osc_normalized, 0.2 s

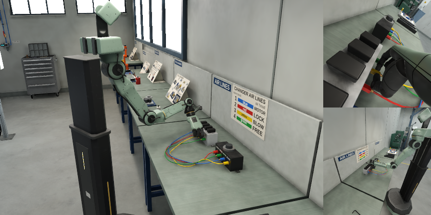R 605 -239 38, 14 -2 -99, -52 -85 -6, 2, tips 23 40 128, 26 69 131, 8 54 75, -13 52 67. Base. Camera -817 -1240 848, 68 66 -32, 69 -73 -3

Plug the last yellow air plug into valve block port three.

[0.071, -0.034, -0.017, -0.070, -0.102, -0.009, 1.00, 0.000, 0.009, -0.003, 0.003, -0.009, -0.003, 0.000, 0.000, 0.000, 0.000, 0.000, 0.000, 0.000, 0.000, 0.000]
